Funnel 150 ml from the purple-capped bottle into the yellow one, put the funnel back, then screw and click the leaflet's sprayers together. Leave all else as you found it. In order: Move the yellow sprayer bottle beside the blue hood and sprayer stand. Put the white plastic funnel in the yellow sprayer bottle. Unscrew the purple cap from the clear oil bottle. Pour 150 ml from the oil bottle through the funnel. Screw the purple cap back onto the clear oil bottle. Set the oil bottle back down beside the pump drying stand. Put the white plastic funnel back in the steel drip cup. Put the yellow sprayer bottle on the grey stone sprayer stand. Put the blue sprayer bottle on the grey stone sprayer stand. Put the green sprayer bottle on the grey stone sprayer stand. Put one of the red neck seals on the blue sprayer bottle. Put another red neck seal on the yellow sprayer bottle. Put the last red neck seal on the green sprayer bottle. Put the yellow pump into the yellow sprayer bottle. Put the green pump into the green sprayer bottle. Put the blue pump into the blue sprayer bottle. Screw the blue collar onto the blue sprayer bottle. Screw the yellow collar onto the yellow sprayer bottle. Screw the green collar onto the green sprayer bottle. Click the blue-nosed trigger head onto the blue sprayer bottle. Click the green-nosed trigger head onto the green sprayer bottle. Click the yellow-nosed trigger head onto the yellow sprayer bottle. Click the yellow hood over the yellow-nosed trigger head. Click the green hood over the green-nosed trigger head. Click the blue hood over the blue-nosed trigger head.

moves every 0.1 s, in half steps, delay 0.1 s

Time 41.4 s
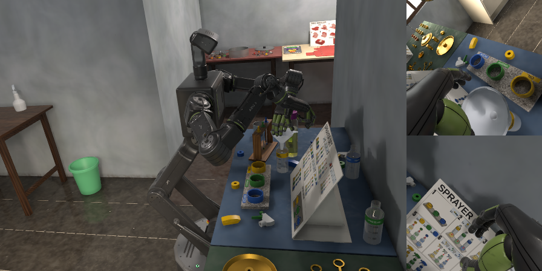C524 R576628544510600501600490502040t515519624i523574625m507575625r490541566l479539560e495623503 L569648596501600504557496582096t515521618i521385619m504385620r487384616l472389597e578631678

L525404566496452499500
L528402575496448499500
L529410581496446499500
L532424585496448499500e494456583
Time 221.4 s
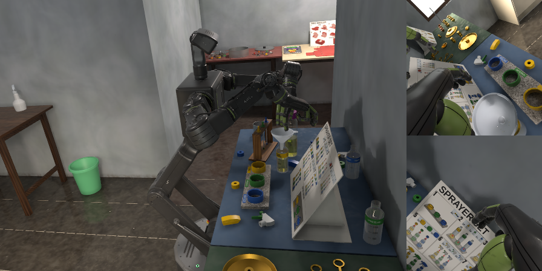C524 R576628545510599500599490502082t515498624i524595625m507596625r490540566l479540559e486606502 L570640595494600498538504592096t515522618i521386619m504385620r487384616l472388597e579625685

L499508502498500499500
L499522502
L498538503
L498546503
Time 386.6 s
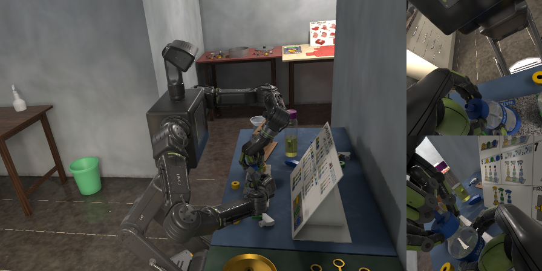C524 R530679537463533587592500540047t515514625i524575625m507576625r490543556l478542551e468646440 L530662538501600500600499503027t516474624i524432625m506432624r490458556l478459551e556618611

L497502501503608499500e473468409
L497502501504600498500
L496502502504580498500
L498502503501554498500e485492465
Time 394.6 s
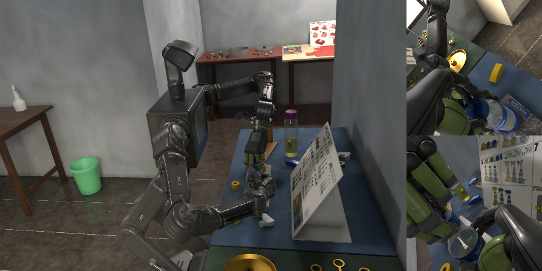C524 R531679537463533587592500539047t516514625i524576625m506576626r490543556l478542551e468646440 L530662538501600500555499584027t516473624i524432625m505432624r490458556l478459551e556608631

L499504502503602499500
L497502501504604501500
L499502502504604501500t501468488r500499500
L498504503503602499500e487502402
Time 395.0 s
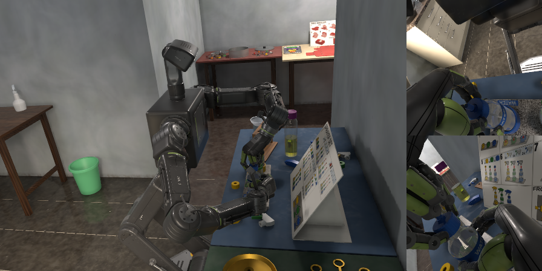C524 R531679537463533587592500539047t516514625i524576625m506576626r490543556l478542551e468646440 L530662538501600500597499524027t516473624i524432625m505432624r490458556l478459551e557618616

L498504503503604499500e482488410
L498502503503604499500e478472412
L499502502504602498500t501469488m500514495e473470416
L499502502502600497500e472462425
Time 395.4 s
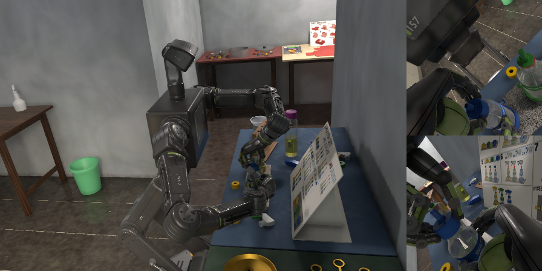C524 R530679537463533587592500539047t515514625i524576625m506576626r490543556l478542551e468646440 L530663538500600500587500451027t516473624i524432625m505432624r490457556l478459551e554615597

L496502502501584498500e476466447
L498502503501562498500
L498502503501536498500
hold
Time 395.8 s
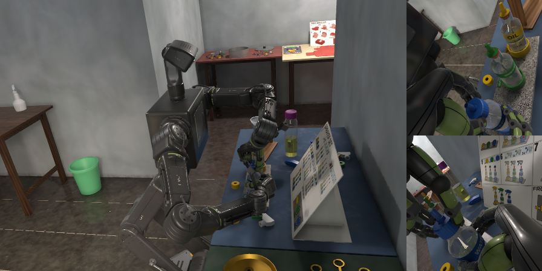C524 R530679537463533587592500539047t516514625i524576625m506576626r490543556l478542551e468646440 L530663538500600500548500412027t515474624i524432625m505432624r490457556l478459551e549609586

L498502503501502498500
Rt501523496m499489497
L499498502500500500500
hold
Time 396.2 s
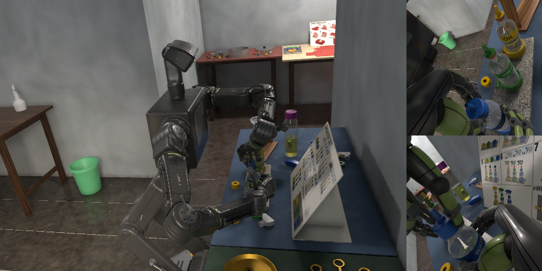C524 R530679537463533587592500539047t515514625i524576625m506576626r490543556l478542551e468646440 L530663538500600501546500411027t515474624i524432625m505432624r490457556l478459551e549609585

hold
hold
Lt501473490i498515496m500513496
Rt501524495m500489497 Lt500487497i499507499m500506499
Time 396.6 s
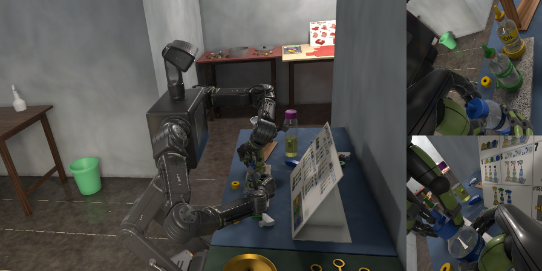C524 R531679537463533587592500539047t515514625i524576625m505576625r490543556l478542551e468646440 L530663538500600501546501411027t515474624i524432625m505432624r490457556l478459551e549609585

Lt500501500i500499500m500499500
Lt500503500i500498500m500498500
Lt500504500i500496500m500496500
Lt500512500i500489500m500489500r500501502l500501502
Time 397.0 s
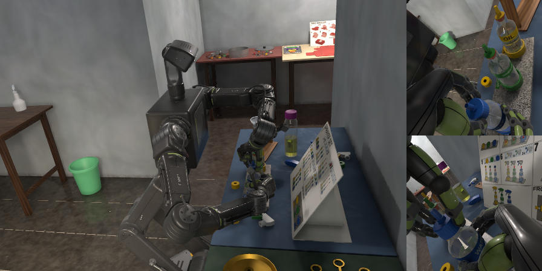C524 R531679537463533587592500539047t515514624i524576625m506576625r490543556l478542551e468646440 L530663538500600501546500411032t515476624i524430625m505430625r490457556l478459551e548609585

Lt500510500m501488500r500500504l500502505
L498498503t500506500i500495500m501495500r500501504l500501504
Lr500503504
L498498503500484500500r500503504l500500502
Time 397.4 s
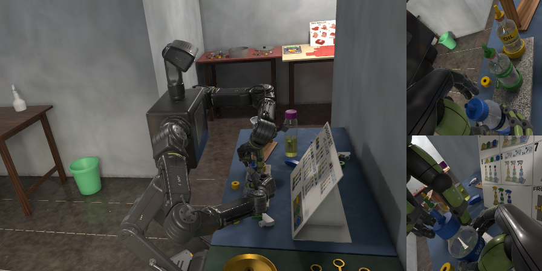C524 R530679537463533587592500540047t515514624i524576625m506576625r490543556l478542551e468646440 L530663538500600501546500411051t515486624i524420625m506419625r490458560l478460555e549609585

L498498503500460500500r500501505
L498498503498430499500e516506533
L498498503498406499500r500500502l501500502
L499498504499394502500r500500501e527506574
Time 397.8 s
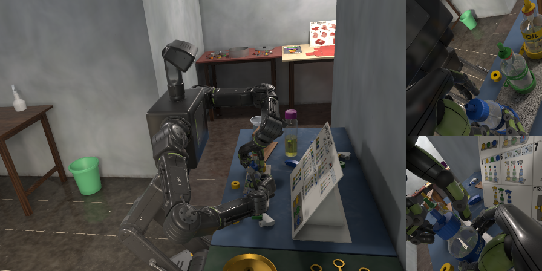C524 R531679537463533587592500540047t515514624i524576625m506576625r490543556l478542551e468646440 L530663538501600501576500435050t515486624i524421625m506421625r490460565l478460557e551610590

L499498504499388502500
L499496504499388502500l500500501e522496592
L499498502497388501500
L499498502497388501500e507474599
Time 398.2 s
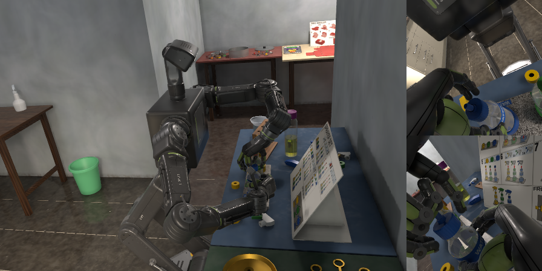C524 R531679537463533587592500540047t515514624i524576625m506576625r490543556l478542551e468646440 L530663538500600502599500512050t515486624i524421625m506421625r490460566l479460559e556611607

L498498503498390499500l500501501
L498496503498398499500
L496496502497408501500e485434553
L497496501496416499500e473398525
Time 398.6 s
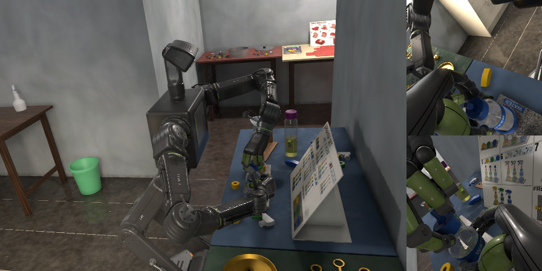C524 R530679537463533587592500540047t515514624i524576625m506576625r490543556l478542551e468646440 L530663538500600502561499579050t515486624i524421625m506421625r490460566l478461560e556603626

L497496501498430499500
L495496504500446500500
L497498505499470502500
hold
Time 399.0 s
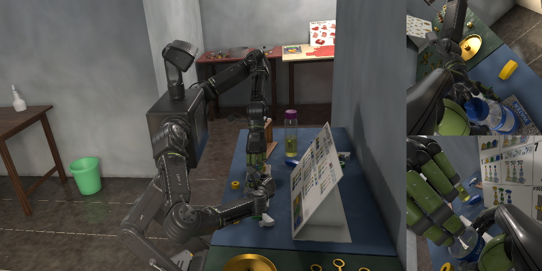C524 R530679537463533587592500540047t515514624i524576625m506576625r490543556l478542551e468646440 L529663538500600501518499598050t515486624i524421625m506421625r490460566l478461560e549582628

L501498503500498500500
hold
hold
Lt500493500i500507500m500506500
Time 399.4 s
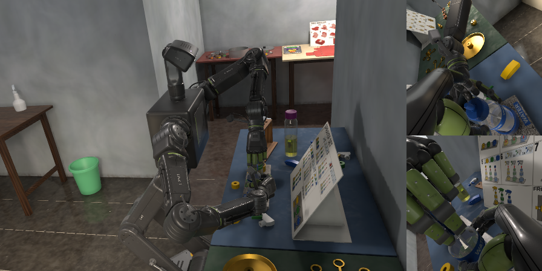C524 R531679537463533587592500540047t515514624i524576625m506576625r490543556l478542551e468646440 L529663538499600501516499599050t515486624i524421625m506421625r490460566l478461560e548580627

L500498500t500488500i500512500m500511500
Lt500488500i500512500m500511500
Lt500491500i500505500m500504500
Lt500501500
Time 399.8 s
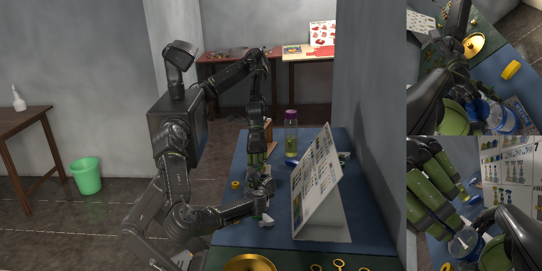C524 R531679537463533587592500540047t515514624i524576625m506576625r490543556l478542551e468646440 L530663538499600501517499599031t515477625i524431626m506431625r490460566l478461560e549580627

Lt501489497i499507498m500505498r500500499l501500499
Lt502476492i498514496m500512496r500500497l501500497
Lt504466487i498518494m500516494
Lt503468488i498518494r500500497l501500497
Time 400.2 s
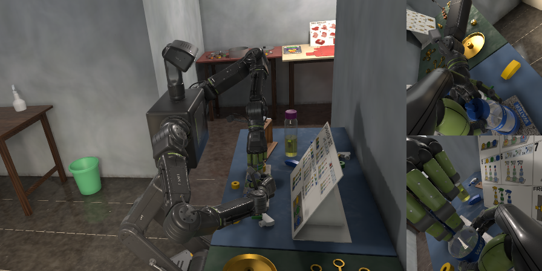C524 R530679537463533587592500540047t515514624i524576625m506576625r490543556l478542551e468646440 L530663538499600501516499599028t515475624i524432625m506432625r490460564l479461558e549580627

Rt500524496m500489497 L499498502498504499500t503467488i497520494m500516494r500500497l501499497
L499498502498522499500i497519494r500500497
L499500502500542500500t503467487m499516494r500500497l500500498
L501500503500556500500t503468487m499515494r500500497l500500498
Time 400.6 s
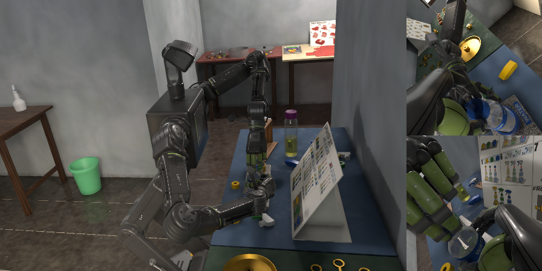C524 R530679537463533587592500539047t515514624i524576625m506576625r490543556l478542551e468646440 L530663538500600501527499596027t515475624i524432625m506432625r491460561l480460554e550584628

L501500503500564500500t503469489i497517495m499514495l500500498e523576494
L499500502500566500500t503471490r499499498l500499498
L497502501500566500500m500513495
L499502502500564500500t502473491i498516495r500499499l500499499
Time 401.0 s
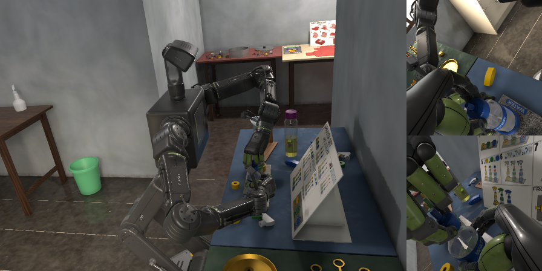C524 R531679537463533587592500539047t515514624i524576625m506576625r490543556l478542551e468646440 L530663538500600501568500574027t516474624i524432626m505432625r490460558l479460552e555600627

L499502502500564500500t501475492m501512496r500499499l500499499e505532450
L499502502501566498500t501476492i498515496m500511496
L499502502501566498500r500499499
L499502502501566498500r500499499l500499500e495514436
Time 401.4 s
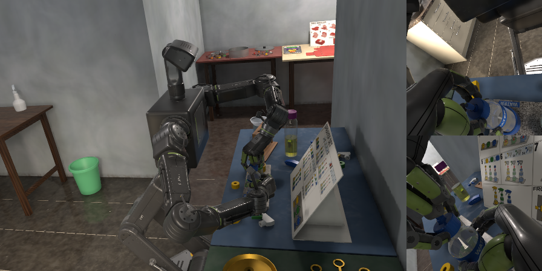C524 R531679537463533587592500539047t515514624i524576625m506576625r490543556l478542551e468646440 L530663538499600500594501533028t515475624i524432626m506432625r490459557l478459551e557608618

L499502502501564498500t502474491i497516495m500513495r500498499
L499502502501564498500t502472491i497517495e489502434
L499502502501564498500
L499502502501566498500
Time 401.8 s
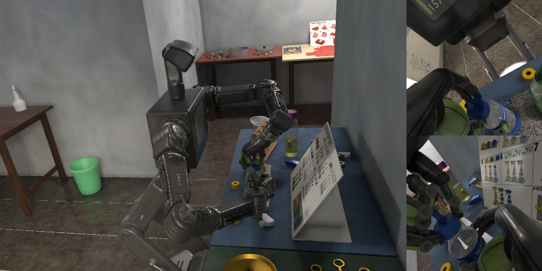C524 R531679537463533587592500539047t515514624i524576625m506576625r490543556l478542551e468646440 L530663538499600500599501486028t515474624i524432626m506432625r490457556l478458551e555610605

L499502502501566498500e482496444
L499502502499566497500
L499502502499564497500
Rt501525495i499487497 L499502502501564498500
